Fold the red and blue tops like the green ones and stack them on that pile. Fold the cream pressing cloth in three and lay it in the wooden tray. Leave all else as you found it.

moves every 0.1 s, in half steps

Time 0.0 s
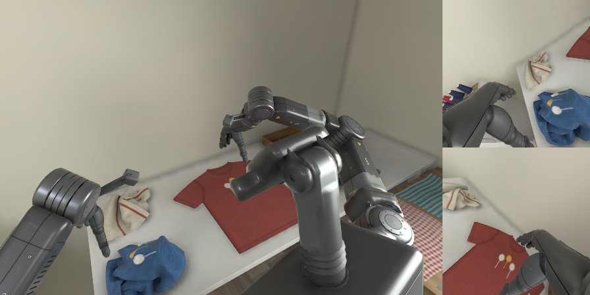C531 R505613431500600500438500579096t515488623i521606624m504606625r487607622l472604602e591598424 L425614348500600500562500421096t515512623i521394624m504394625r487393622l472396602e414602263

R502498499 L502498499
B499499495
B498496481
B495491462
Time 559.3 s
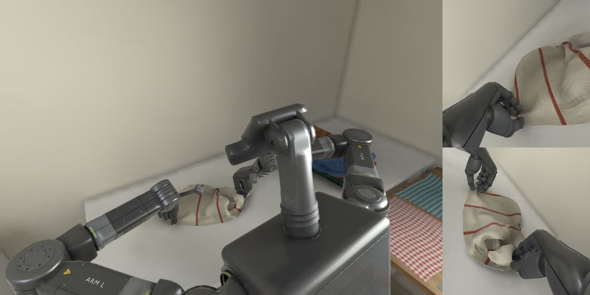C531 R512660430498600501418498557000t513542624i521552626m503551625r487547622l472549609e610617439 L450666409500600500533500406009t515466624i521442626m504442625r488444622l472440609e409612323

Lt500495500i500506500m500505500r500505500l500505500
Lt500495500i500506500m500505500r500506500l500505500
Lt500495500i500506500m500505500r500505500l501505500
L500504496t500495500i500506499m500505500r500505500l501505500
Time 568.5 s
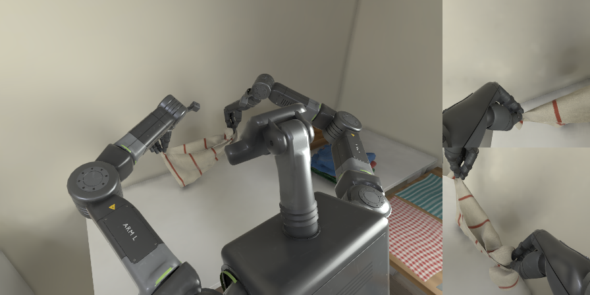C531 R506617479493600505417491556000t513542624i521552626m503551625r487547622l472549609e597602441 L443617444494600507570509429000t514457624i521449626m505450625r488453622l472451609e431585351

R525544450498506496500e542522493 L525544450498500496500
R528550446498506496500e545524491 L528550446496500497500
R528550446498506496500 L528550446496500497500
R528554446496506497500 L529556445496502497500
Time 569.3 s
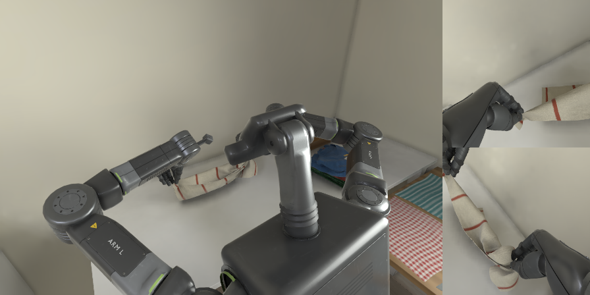C531 R516637460496600504422494562000t513542624i521552626m503551625r487547622l472549609e614610437 L453637425496600504568505427000t514457624i521449626m505450625r488453622l472451609e421593343

R528552446496506497500 L528552446e485518485
R526550447498506496500 L528550446499504498500e489516488
R527544449499506498500 L527546449497504499500e491516491
R526542452498506496500 L526544452496504497500e492518493
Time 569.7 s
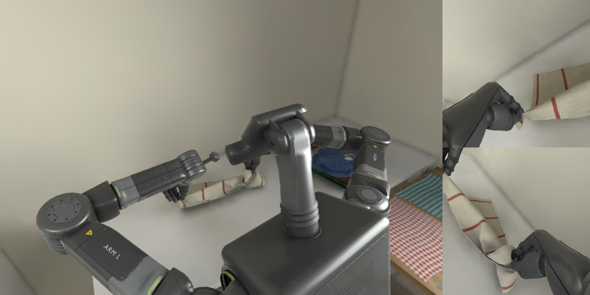C531 R523648449498600503425496566000t513542624i521552626m503551625r487547622l472549609e620613434 L459648414498600503566504425000t514457624i521449626m505450625r488453622l472451609e418596340

R524540453496506497500 L525540454496502497500
R522536456496506497500 L524536455
R521532459499506498500 L521534459497502499500
R520528462499506498500 L520530462
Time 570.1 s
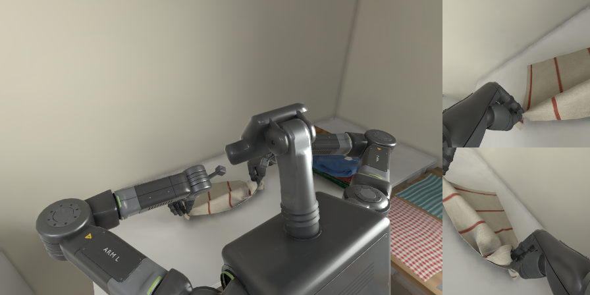C531 R527656441499600501428498569000t513542624i521553626m503551625r487547622l472549609e624615432 L464656406499600501565502424000t514457624i521449626m505450625r488453622l472451609e417600339

R518526463 L518526463496502497500
R518524465499504498500 L518524465
R517522468499504498500 L517522468499502498500
R516520471499504498500 L516520471499502498500
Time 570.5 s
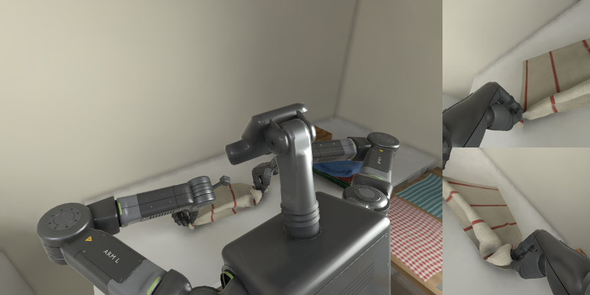C531 R531661435500600500430500571000t513542624i521553626m503551625r487547622l472549609e626617430 L468661400500600500564500423000t514457624i521449626m505450625r488453622l472451609e416603339

R510512481 L509512479
R503504489
hold
hold
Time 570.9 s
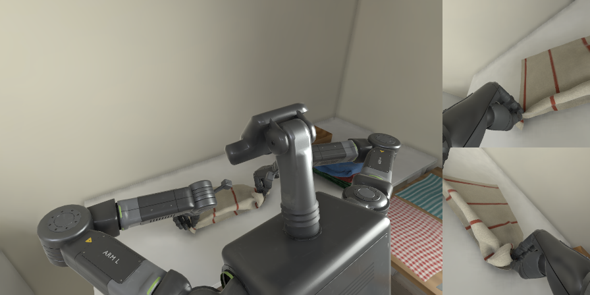C531 R531662433500600500430500571000t513542624i521553626m503551625r487547622l472549609e627617429 L468662398501600500564499423000t514457624i521449626m505450626r488453622l472451609e416604339

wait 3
Rt506534482i498480491m502490495r500501500l500501500
R499496498500502500500t504519491i499491495m501498497r500507500l499507501
Rt502497499i500506499m501509500r500513501l499514501
Rt501485500i499514500m501512499r500521502l499517500
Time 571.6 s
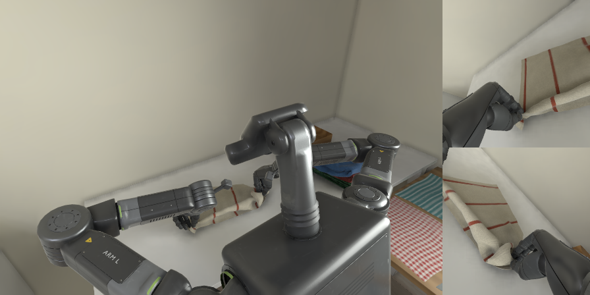C531 R531662433500600500431500572000t514543623i521554625m503555625r487553622l472555610e627617430 L468662398501600500564499423000t514457624i521449626m505450626r488453622l472451609e416604339

R501498497t502482501i500514500m501514500r500514500l500514500
Rm500509500l501507499
Rt500495501i500503500m500503501l501503499
hold
Rt500501500i500499500m500499500
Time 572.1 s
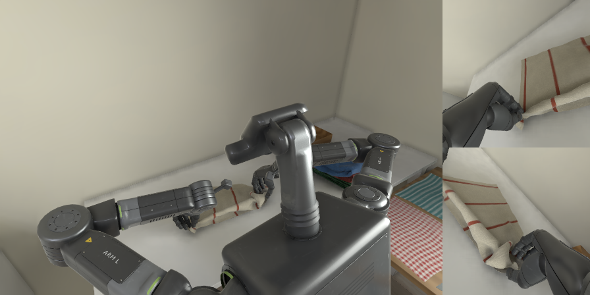C531 R532662433500600500431500572026t515526625i521567626m504567626r487567622l472569609e627617430 L468662398501600500564499423000t514457624i521449626m505450626r488453622l472451609e416604339

hold
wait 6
R498474501500496500500
R497452506500494500500
R494438510501492502500
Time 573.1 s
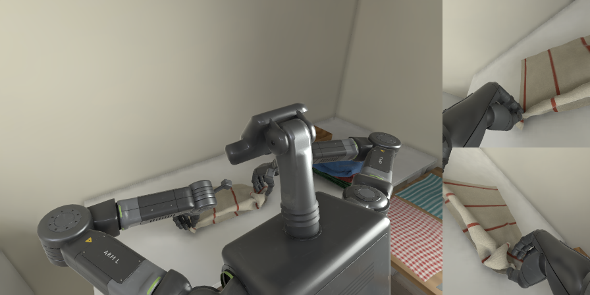C531 R531660434500600500430500571025t515527624i521567626m504566625r487567622l472569609e627616429 L468662398501600500564499423000t514457624i521449626m505450626r488453622l472451609e416604339

R491444509500490500500e493480504
R484458513500486500500e491482505 Le500494500
R475470516500480500500
R459476520500474500500
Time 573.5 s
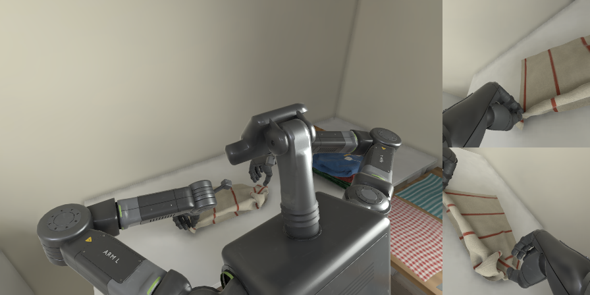C531 R528650437500600500423500564025t515527624i521567626m504566625r487567622l472569609e625613430 L468662398500600500564500423000t514457624i521449626m505450626r488453622l472451609e416603339

R442478520500472500500
R421480522500468500500
R406482524501466502500
R394486523501466502500
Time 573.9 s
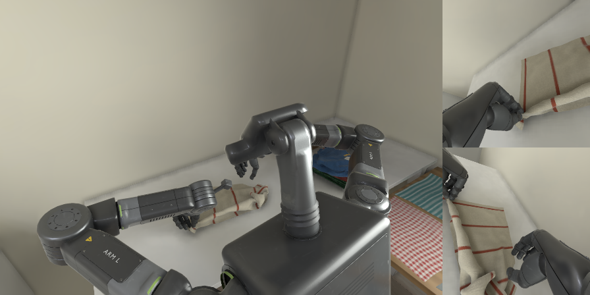C531 R517646441500600500413500549025t515527624i521567626m504566625r487567622l472569609e613612437 L468662398500600500564499423000t514457624i521449626m505450626r488453622l472451609e416603339

R388488520501466502500e396496536
R388490515500464500500e395494529 L501498497
R391494509501464502500e396496522
R395504500501466502500
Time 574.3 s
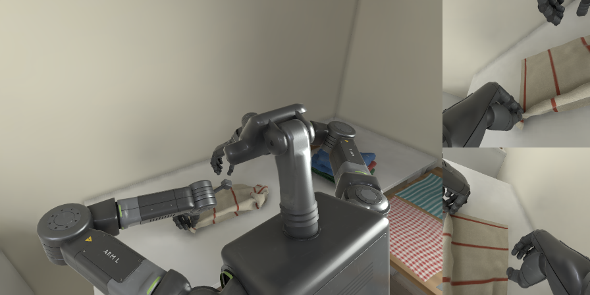C531 R495645445501600499404501526025t515527624i521567626m504566625r487567622l472569609e593611443 L468662398501600500564499423000t514457624i521449626m505450626r488453622l472451609e416603339

R394514494501468502500
R399524489501470502500
R406530487501472502500
R422536486501474502500
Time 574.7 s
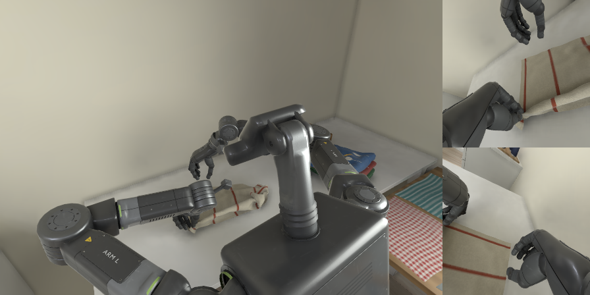C531 R473649444500600499400500503025t515527624i521567626m504566625r487567622l472569609e574615444 L468662398501600500564499423000t514457624i521449626m505450626r488453622l472451609e416603339

R437536489503478501500
R455538493501480502500
R469536494501484502500e466518491
R482542496
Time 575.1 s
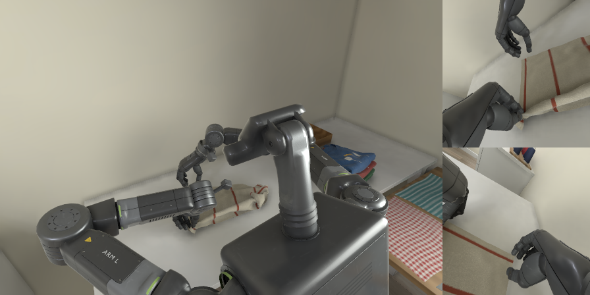C531 R463657443500600500401500489025t515527624i521567626m504566625r487567622l472569609e563619442 L468662398501600500564499423000t514457624i521449626m505450626r488453622l472451609e416603339

R491544496
R497534499500500500500
hold
hold
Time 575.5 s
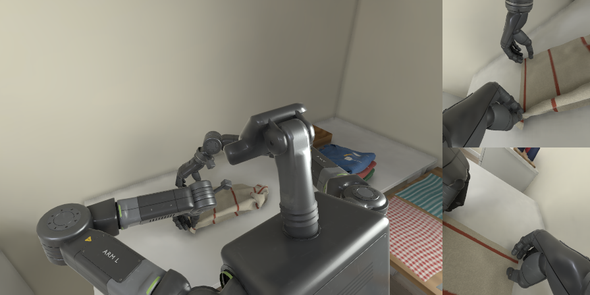C531 R461663443500600500401500487025t515527624i521567626m504566625r487567622l472569609e562622442 L468662398501600500564499423000t514457624i521449626m505450626r488453622l472451609e416603339

hold
hold
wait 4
R503502501
R504506503
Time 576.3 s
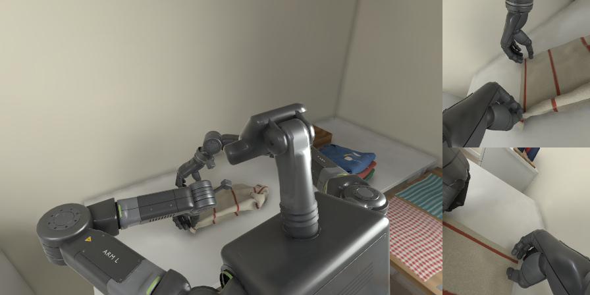C531 R461663443500600500401500487025t515527624i521567626m504566625r487567622l472569609e562622442 L468662398501600500564499423000t514457624i521449626m505450626r488453622l472451609e416603339

R503510505
R502510504
R503506501
hold
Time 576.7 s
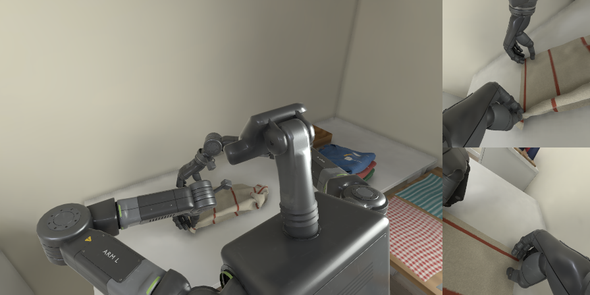C531 R461666444500600500401500487025t515527624i521567626m504566625r487567622l472569609e562623442 L468662398501600500564499423000t514457624i521449626m505450626r488453622l472451609e416603339

hold
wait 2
R502500499
R502502499
R502504499
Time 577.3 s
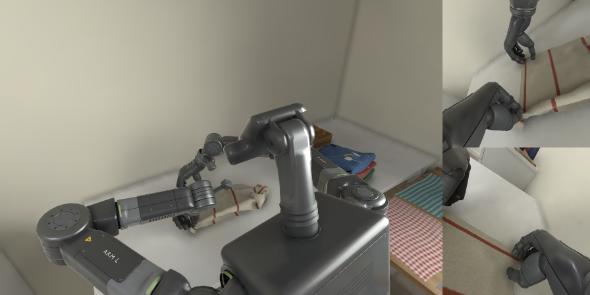C531 R462666444500600500401500487025t515527624i521567626m504566625r487567622l472569609e563624442 L468662398501600500564499423000t514457624i521449626m505450626r488453622l472451609e416603339

R502504499
R502506499
R502508499
hold
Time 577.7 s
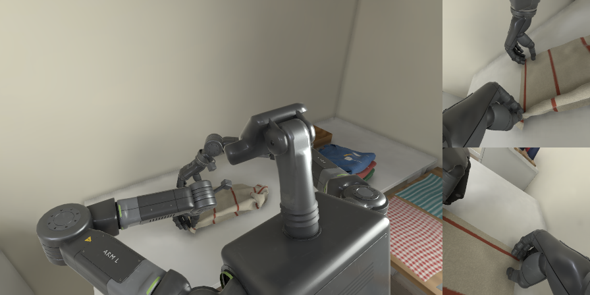C531 R462666444499600500401499487025t515527624i521567625m504566625r487567622l472569609e563624442 L468662398501600500564500423000t514457624i521449626m505450626r488453622l472451609e416603339

Rt499501500
hold
Ri500499500
hold
Rt500505500i500495500m500495500r500494499l500495500
R502506499
Rt500505500i500495500m500495500r500494500l500495500
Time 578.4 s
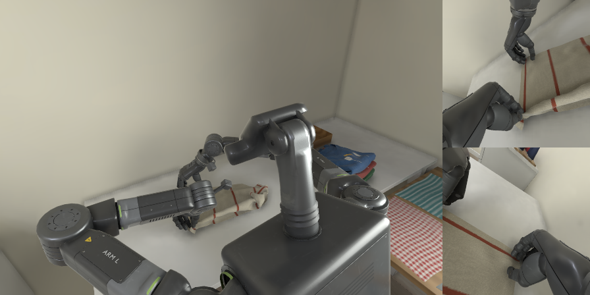C531 R461666444499600500401499487018t515530624i521563625m504563625r487563621l472565609e563624442 L468662398501600500564499423000t514457624i521449626m505450626r488453622l472451609e416603339

Rt500505500i500495500m500495500r500495500l500495500
R501504497i500495500m500495500r500495500l500495500
Rt500505500i500495500m500495500r500494500l500495500
Rt500505500i500495500m500495500r500495500l501495500
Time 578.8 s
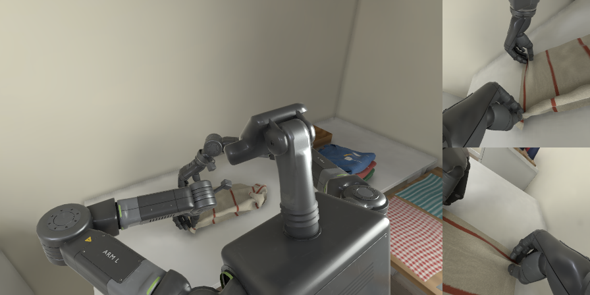C531 R461666444500600500401500487008t515534625i521557625m504557625r487557622l472559609e562624442 L468662398501600500564499423000t514457624i521449626m505450626r488453622l472451609e416603339

Rt500505500i500495500m500495500r500495500l501495500
Rt500505500i500494500m500495500r501494500l500495500
Rt500505500i500494500m500495500r501494500l500495500
Rt500506500i500494499m500494500r500495500l500495500
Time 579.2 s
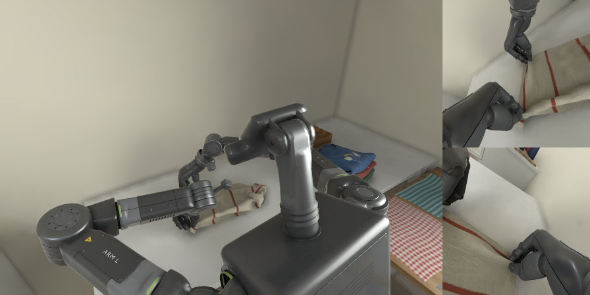C531 R461666444499600500401499487000t515537625i521552626m504553626r488550622l472553609e562624442 L468662398501600500564499423000t514457624i521449626m505450626r488453622l472451609e416603339

Rt500504499i500497499m500498499l500496500
Rt502518493i499490496m500495497
Rt504532486i497482493m501491495
Rt505540478i497477489m501488493
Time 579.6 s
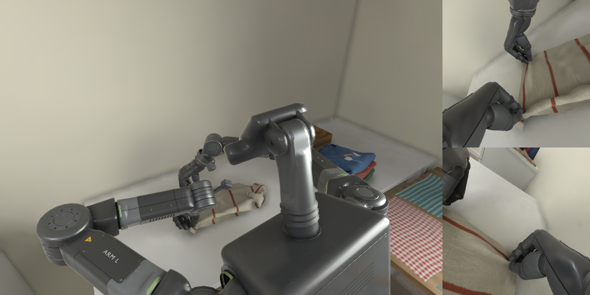C531 R461666444499600500401500487000t515538625i522551626m504552626r487547622l472549609e562624442 L468662398501600500564499423000t514457624i521449626m505450626r488453622l472451609e416603339

Rt505539479i496478489
hold
Ri496477489
R503506501m503489495
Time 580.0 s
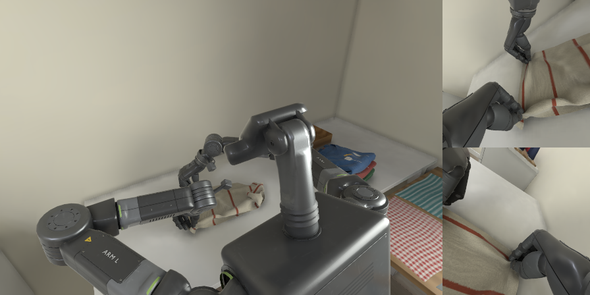C531 R461666443499600500401499487000t513542624i522552626m502550625r487547622l472549609e562624442 L468662398501600500564499423000t514457624i521449626m505450626r488453622l472451609e416603339

hold
hold
hold
hold
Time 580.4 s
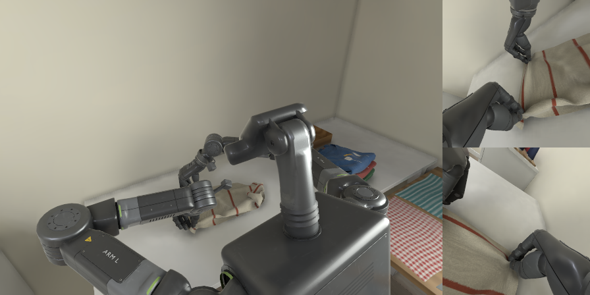C531 R461666444499600500401499487000t514542624i523551626m507551626r487547622l472549609e563624442 L468662398501600500564499423000t514457624i521449626m505450626r488453622l472451609e416603339

R503490496499502498500 L502490499501502502500
R503474496 L502482499501504502500
R504460498499504498500 L503474501
R504454498 L503470501500504500500
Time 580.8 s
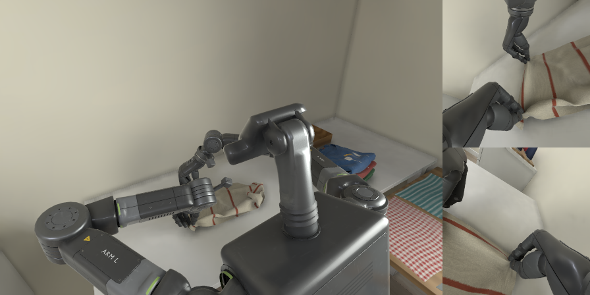C531 R462662444500600500401500489000t514541624i523551626m507551626r487547622l472549609e562622442 L469659398500600500562500422000t514457624i521449626m505450626r488453622l472451609e416601339

R504454500500504500500 L501468502500506500500
R504454503500506500500 L501466502501508502500
R506452503501510502500 L499464503501510502500
R510450506501512502500 L501460506503512501500
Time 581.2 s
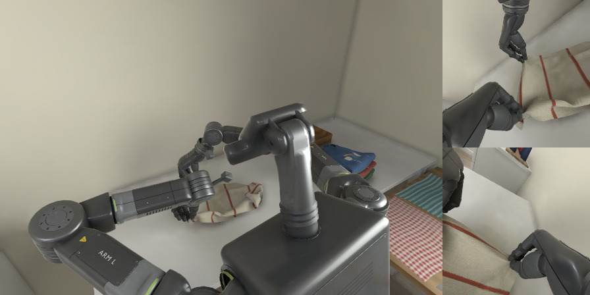C531 R462654444500600500400500493000t514541624i523551626m507551626r487547622l472549609e563618442 L468653399499600501558501419000t514457624i521449626m505450626r488453622l472451609e416599337

R515446510500514504500 L499454510503514501500
R518446513500516504500 L497450511504516503500e497480481
R525446516500516504500e525470505 L494444515504518503500e497476479
R529442521500518504500 L494438519505518502500e497476479
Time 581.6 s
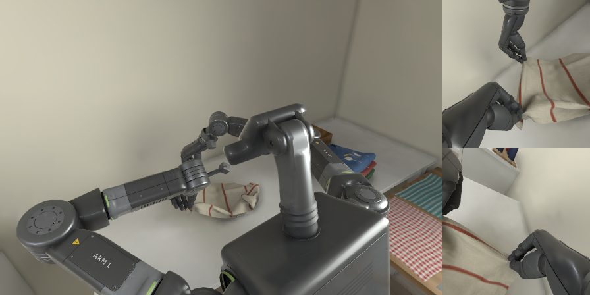C531 R465644447498600500400498503000t515541624i523551626m507551626r487547622l472549609e567613443 L468644401498600503550503413000t514457624i521450626m505450626r488453622l472451609e415594333

R531438524500520504500 L492434523505518502500
R534438525500520504500 L491434525505520502500
R534436525502520504500 L492432527505520502500
R533434523503522505500 L490432528506520503500
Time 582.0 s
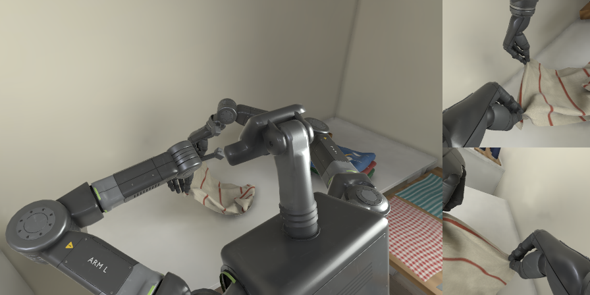C531 R472631452494600501402494518000t515541624i523551626m507551626r487547622l472549609e573607443 L466630407498600507536507407000t514457624i521450626m505450626r488453622l472451609e415591330

R532432526504524507500 L489432531508518502500
R532430526502524508500t505537480 L490432535508518502500
R533430528504524507500e527466495 L488430541508518502500e506482503
R533430528504526507500e526464493 L487430543508520502500
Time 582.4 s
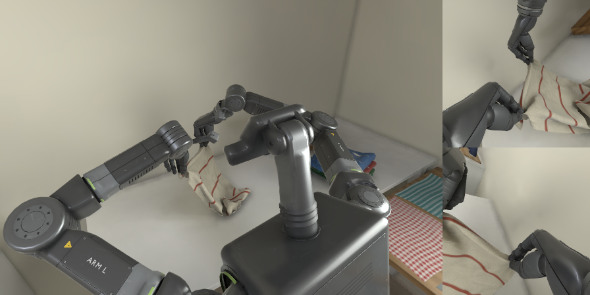C531 R478618458490599505407489534000t515541625i523552626m507551626r487547622l472549609e578602443 L463617415497599512525512404000t513457624i521450626m505450626r488453622l472451609e416588330

R534430529504526507500 L486430546510518501500
R533432528504526507500 L487432548510518501500
R529434528504524507500 L486434551508518502500
R528434526504524507500 L484436550508518502500
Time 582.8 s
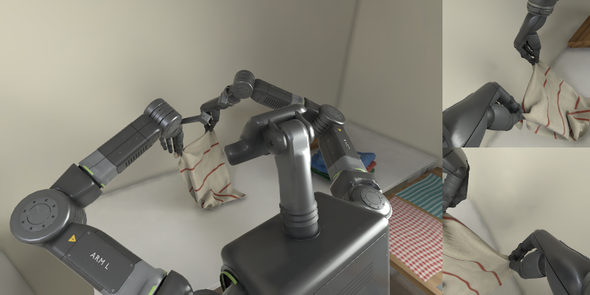C531 R484605464486599509414483549000t515541625i523552626m507550626r487547622l472549609e583595441 L460604425498598517512518402000t513457624i521450625m505450626r488453622l472451609e418586332

R524438523504524507500 L484438550510518501500
R520440521506524506500 L483442548510516501500
R516444521506522506500 L485444547509512500500
R513448520508520507500e500472491 L485448544509508500500e521488525
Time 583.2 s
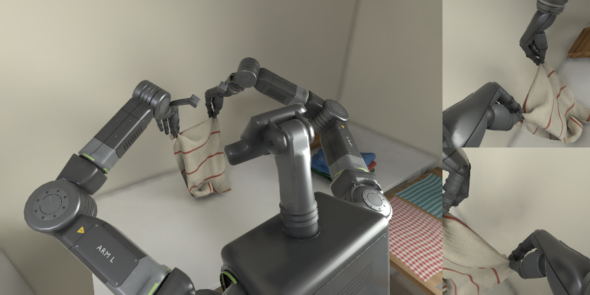C531 R488594469483598514424478561000t515541625i523552626m507550626r487547622l472549609e583591440 L457593435499597523503523403000t513457624i521450625m505450626r488453622l472451609e421585337

R511450521508518507500 L485450544511508499500
R510454522507516505500 L486452542512508501500
R505458522506516506500 L485456540509508500500
R503460521506516506500 L485462540509506500500
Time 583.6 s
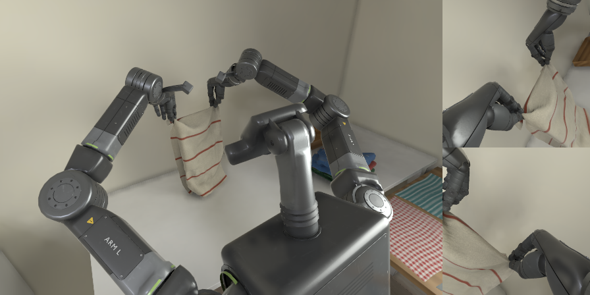C531 R489585474481596521432472568000t516541625i523552626m507550626r487547622l472549609e583586438 L454584444501596529498529404000t513457624i521450625m505450626r488453622l472451609e425583342

R502462520506514506500 L486464537507506501500
R501464518506512503500 L488464536507506501500
R501468518506512503500 L489466533507506501500
R500468516505512504500 L488470532509506500500
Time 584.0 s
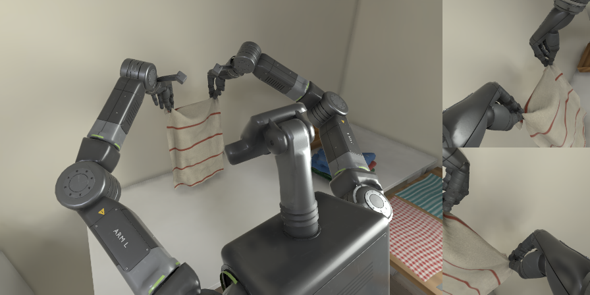C531 R489579478480595526439468572000t516541625i523552626m507550626r487547622l472549609e581583437 L452578452502594533494533406000t513457624i521450625m505450626r488453622l472451609e430582348

R499472514505512504500 L487472530507504501500
R498474513505512504500 L488474529507504501500
R498474513505512504500 L490472528507504501500
R498476513505510504500 L491476525506504499500
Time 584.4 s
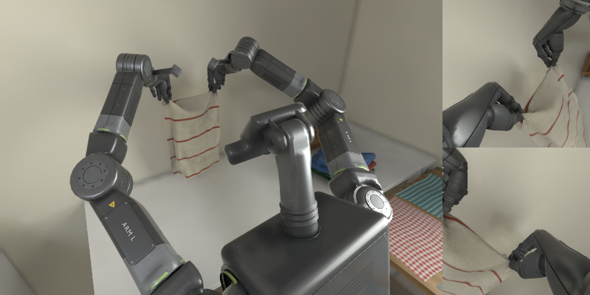C531 R489574482480593530446464576000t516541625i523552626m507550626r487547622l472549609e578581436 L450573458503593537491537407000t513457624i521450625m505450626r488453622l472451609e436581353

R499482507 L492484515
hold
L499496498501500502500
hold
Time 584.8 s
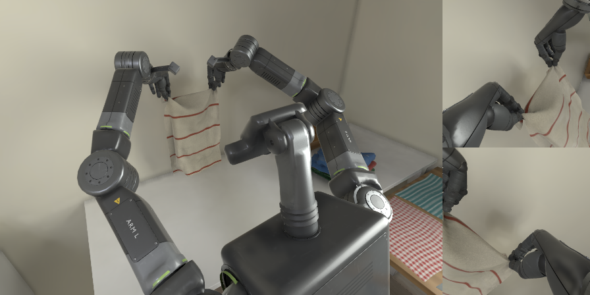C531 R489573483480593531447463577000t516541625i523552626m507550626r487547622l472549609e577580435 L449572460504593537490538408000t513457624i521450625m505450626r488453622l472451609e438580355

hold
hold
hold
R498500496
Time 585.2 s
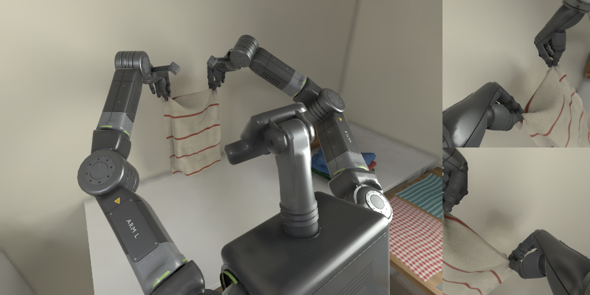C531 R489573483480593531447463577000t516541625i523552626m507550626r487547622l472549609e577580435 L449572460503593538490538408000t513457624i521450625m505450626r488453622l472451609e438580355

hold
hold
hold
hold
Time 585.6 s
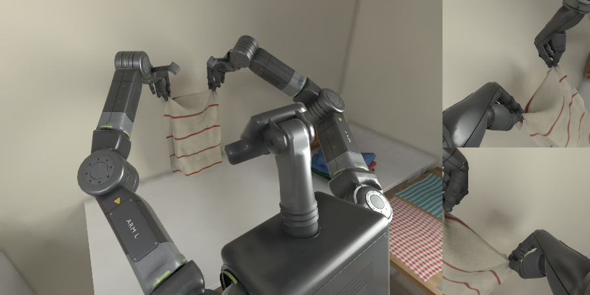C531 R489573483480593531447463577000t516541625i523552626m507550626r487547622l472549609e577580435 L449572460503593537490538408000t513457624i521450625m505450626r488453622l472451609e438580355

hold
hold
hold
hold
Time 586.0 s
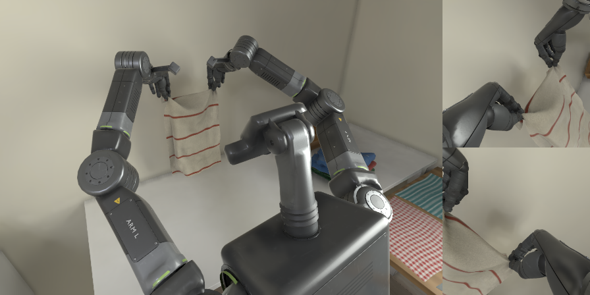C531 R488573483480593531447463577000t516541625i523552626m507550626r487547622l472549609e577580435 L449572460503593537490538408000t513457624i521450625m505450626r488453622l472451609e438580355

hold
hold
hold
hold
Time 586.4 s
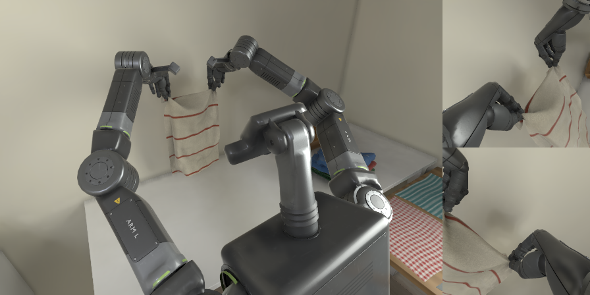C531 R488573483480593531447463577000t516541625i523552626m507550626r487547622l472549609e577580435 L449572460503593537490538408000t513457624i521450625m505450626r488453622l472451609e438580355

hold
hold
hold
hold
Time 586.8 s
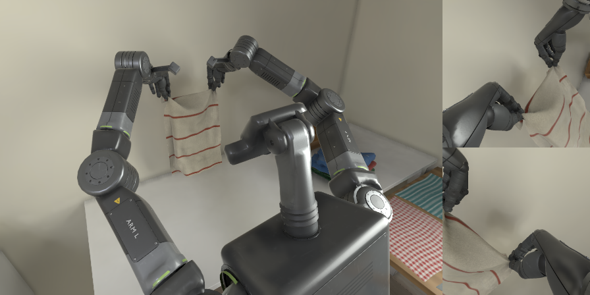C531 R488573483480593531447463577000t516541625i523552626m507550626r487547622l472549609e577580435 L449572460503593537490538408000t513457624i521450625m505450626r488453622l472451609e438580355

hold
hold
hold
hold
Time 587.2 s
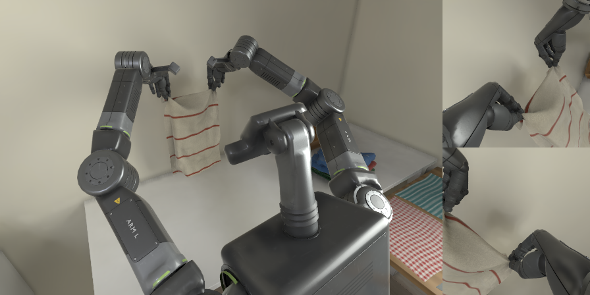C531 R488573483480593531447463577000t516541625i523552626m507550626r487547622l472549609e577580435 L449572460503593537490538408000t513457624i521450625m505450626r488453622l472451609e438580355

hold
hold
hold
hold
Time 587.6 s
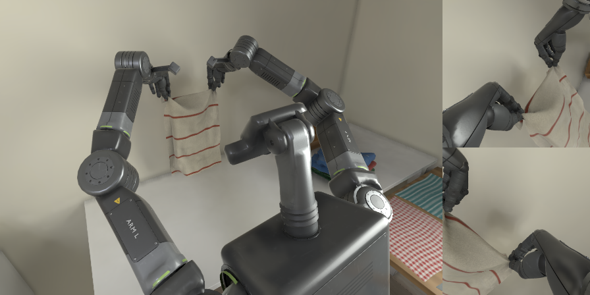C531 R488573483480593531447463577000t516541625i523552626m507550626r487547622l472549609e577580435 L449572460503593537490538408000t513457624i521450625m505450626r488453622l472451609e438580355

hold
hold
hold
hold
hold
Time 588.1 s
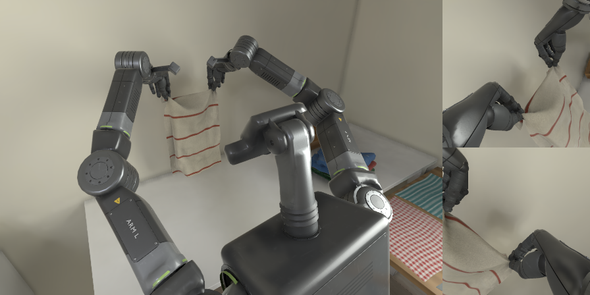C531 R488573483480593531447463577000t516541625i523552626m507550626r487547622l472549609e577580435 L449572460503593537490538408000t513457624i521450625m505450626r488453622l472451609e438580355

hold
hold
hold
R501496497 L500498496500496500500
R504494498 L500496496500490500500
